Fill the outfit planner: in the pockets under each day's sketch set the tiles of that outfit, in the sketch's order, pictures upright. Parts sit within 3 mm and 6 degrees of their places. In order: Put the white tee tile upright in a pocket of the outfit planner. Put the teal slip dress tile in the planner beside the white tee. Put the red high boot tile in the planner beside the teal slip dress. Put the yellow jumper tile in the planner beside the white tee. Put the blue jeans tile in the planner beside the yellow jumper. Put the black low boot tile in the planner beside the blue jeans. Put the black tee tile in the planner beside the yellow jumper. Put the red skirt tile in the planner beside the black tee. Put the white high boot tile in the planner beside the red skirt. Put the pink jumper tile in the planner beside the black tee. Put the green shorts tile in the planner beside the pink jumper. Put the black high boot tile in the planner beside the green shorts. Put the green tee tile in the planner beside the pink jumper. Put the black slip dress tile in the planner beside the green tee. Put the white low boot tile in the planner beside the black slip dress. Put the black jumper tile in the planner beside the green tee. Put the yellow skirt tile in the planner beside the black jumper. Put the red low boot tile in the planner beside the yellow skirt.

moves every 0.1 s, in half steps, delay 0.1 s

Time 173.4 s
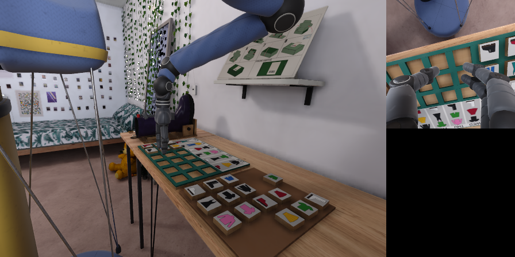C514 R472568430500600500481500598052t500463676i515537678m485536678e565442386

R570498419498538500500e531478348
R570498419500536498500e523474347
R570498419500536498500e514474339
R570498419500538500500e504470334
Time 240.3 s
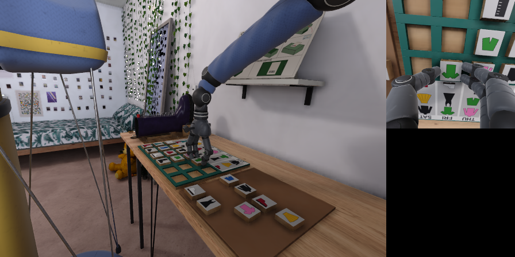C514 R508578428500600499446501584044t500467676i515533677m485533678e569443354

R498500500t500516496i500488498m500487497
Rt500505499i500496499m500496499
Rt500499500i500501500m500501500
Rt500498500i500502500m500502500
Ri500502500m500502500
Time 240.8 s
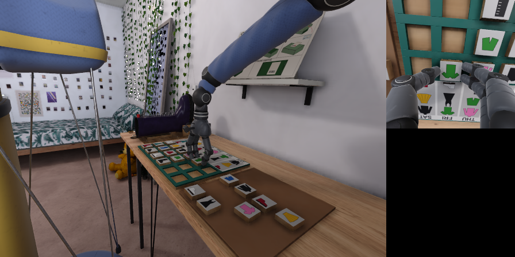C514 R509578428500600499446500584048t500464676i515535677m485534678e569443353

hold
R498498500
R498486500
R498472496
R499458476t500499500e507472470
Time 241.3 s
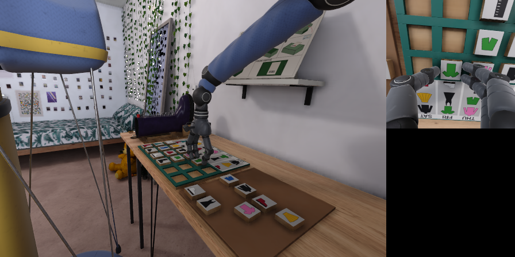C514 R509575428500600499446501584049t500464676i515536677m485535678e569441353

R500452450m500501500e507464444
R500464422e502472412
R503480400t500499500e495478386
R503492390e488482372
